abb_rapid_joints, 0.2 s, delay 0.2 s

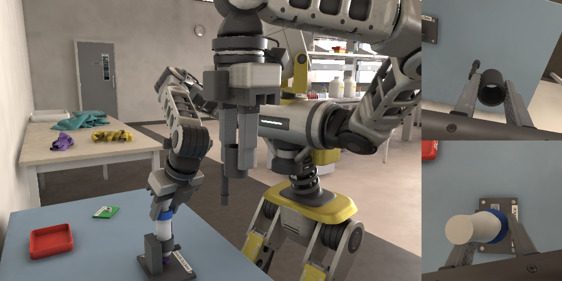R joints 112 -8 -119 74 -70 96 157, 445 -22 909, 4 -50 -87, -100 -7 0, 42. L joints 136 37 -123 75 -56 98 -159, 484 261 1104, 0 0 -100, 15 99 0, 32. Torso joints 335. Base. Camera 755 553 1208, -60 -77 -20, -79 61 0
T_ROB_R: MoveAbsJ [111.8,-7.6,-119.3,73.7,-70.1,95.6,157.1], vmax, fine, tool0;
T_ROB_R: g_MoveTo 42.0;
T_ROB_L: MoveAbsJ [136.2,37.0,-122.5,74.7,-55.7,98.2,-158.9], vmax, fine, tool0;
T_ROB_L: g_MoveTo 32.2;
Set_torso [334.8];
Set_base [0.0,0.0,0.0];

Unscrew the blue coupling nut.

T_ROB_R: MoveAbsJ [115.7,-2.6,-118.1,90.1,-81.6,86.4,141.3], vmax, fine, tool0;
T_ROB_R: g_MoveTo 28.8;
T_ROB_L: MoveAbsJ [136.1,36.8,-122.5,74.5,-55.7,98.2,-158.9], vmax, fine, tool0;
T_ROB_L: g_MoveTo 18.6;
Set_base [-0.1,0.0,0.0];
